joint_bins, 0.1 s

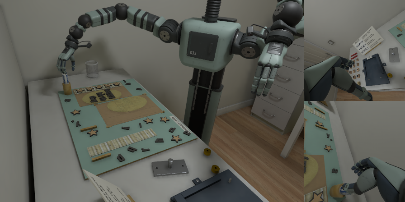R joints 161 72 1 75 36 -24 -87, 474 -581 163, 0 0 -100, 100 7 0, 42, tips 13 12 105, 18 67 105, 3 67 105, -10 68 102. L joints 152 52 53 104 70 -11 -40, 504 294 347, 0 0 -100, -100 0 0, 81, tips 13 10 103, 18 -89 104, 3 -89 105, -11 -90 102. Torso joints 745. Base. Camera 1115 298 584, -75 -43 -50, -52 85 5

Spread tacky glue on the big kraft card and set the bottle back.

119 126 130 118 123 120 128 136 128 128 128 128 128 128 128 128 128 128 128 128 128 128 128 128 128 128 128 255 128 128 128 128 128 128 128 128 128 128 128 128 128 128 128 128
